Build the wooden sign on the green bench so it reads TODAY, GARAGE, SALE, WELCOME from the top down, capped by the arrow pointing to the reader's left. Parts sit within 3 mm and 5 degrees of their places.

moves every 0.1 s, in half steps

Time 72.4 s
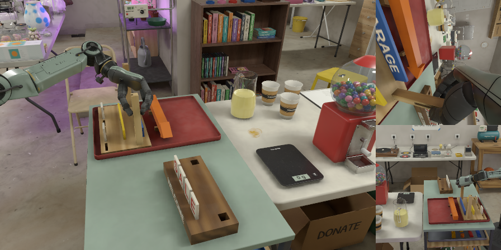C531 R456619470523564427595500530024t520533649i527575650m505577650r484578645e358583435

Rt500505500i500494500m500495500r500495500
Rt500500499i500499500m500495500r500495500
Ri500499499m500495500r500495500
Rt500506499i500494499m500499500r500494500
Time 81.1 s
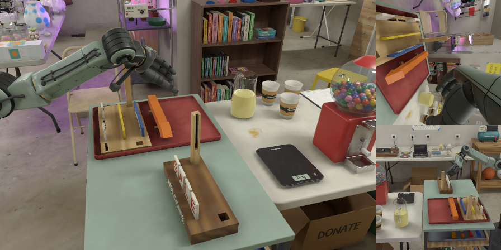C531 R484592467570567523467502594062t519515649i527597650m505596650r484597645e377580416

R439500588
R439502588
R440502586502500500500
R440500586
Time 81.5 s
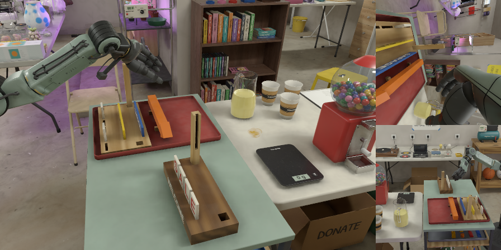C531 R470592487570567523468502595062t519515649i527597650m505596650r484597645e368583421

R439500588502500500500
R439500586500502502500
R439500586
R441500588502500500500
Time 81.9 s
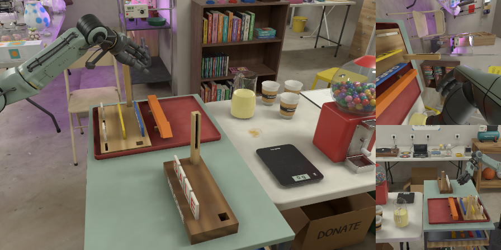C531 R457592506570568521470502595062t519515649i527597650m505596650r484597645e362584426

R440502586
R439500586502500502500
R439500586
R440502586
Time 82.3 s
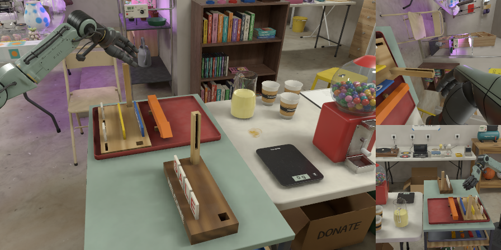C531 R443593525570568521470501596062t519515649i527597650m505596650r484597645e358584431

R442510584502500500500
R449518576
R464532549
R484538521
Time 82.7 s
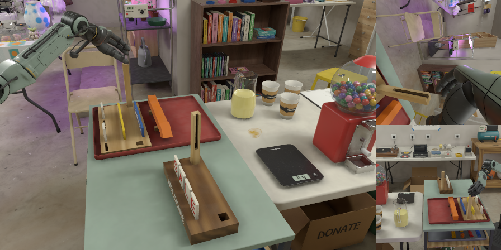C531 R432597541571568521471501596062t519515649i527597650m505596650r484597645e356583436

R495526505
hold
R500502500
hold
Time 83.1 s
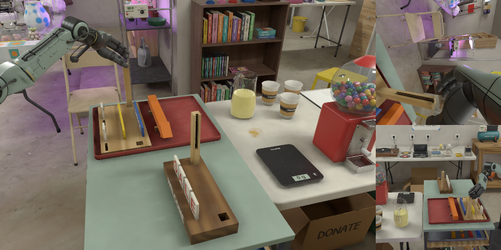C531 R431600542570568522471500596062t519515649i527597650m505596650r484597645e355584435

hold
hold
R502522498t500504500i500498500m500498500r500498500
R502548498t500507500i500495500m500495500r500495500
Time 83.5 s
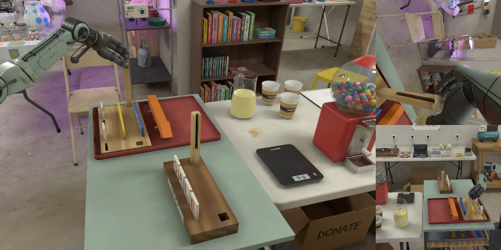C531 R432602542570568522470500596061t519516649i527597650m505596650r484597645e355584435

R500562500
R500564500500500500500t500505500i500495500m500495500r500495500
R498558500t500504500i500495500m500495500r500495500
R498546500i500495500m500495500r500495500
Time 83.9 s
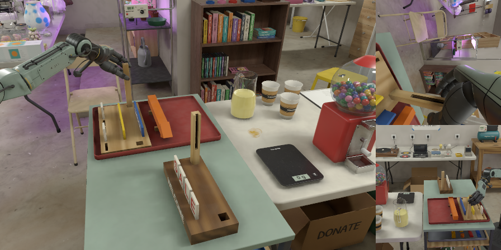C531 R432616542570568521471500596047t519523649i527590650m505589650r484591645e353585433

R500524500500500500500t500503500i500495500m500495500r500495500
R500506498t500504500i500495500m500495500r500495500
Rt500504500i500495500m500495500r500495500
R500500500t500504500i500495500m500495500r500495500
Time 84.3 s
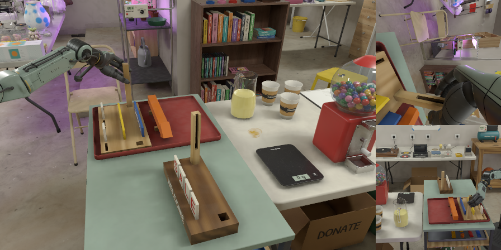C531 R432619542570568521471500596037t519527649i527584650m505583650r484584645e353585433

Rt500504500i500495500m500495500r500495500
Rt500504500i500495500m500495500r500495500
Rt500505500i500495500m500495500r500495500
Rt500505500i500495500m500495500r500495500
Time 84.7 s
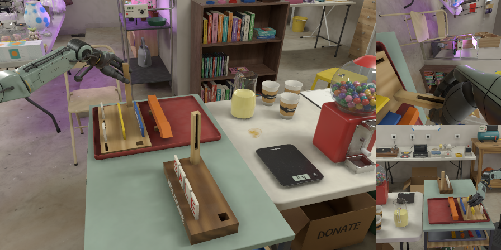C531 R432619542570568521471500596026t520532649i527577650m505577650r484578645e353585433

Rt500505500i500495500m500495500r500495500
Rt500501500i500494500m500494500r500495500
Rt500503499i500498499m500499499r500494500
Rt501511497i500495498m501498498
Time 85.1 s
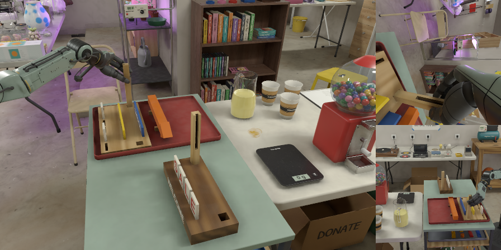C531 R432619542570568521471500596021t519533649i527573650m505573650r484571645e353585433

R500496500t502519495i500493497m501498498
R500488500t501519495i500491497m500495498
R500480500i499490497m500494498r500499500
R500476500
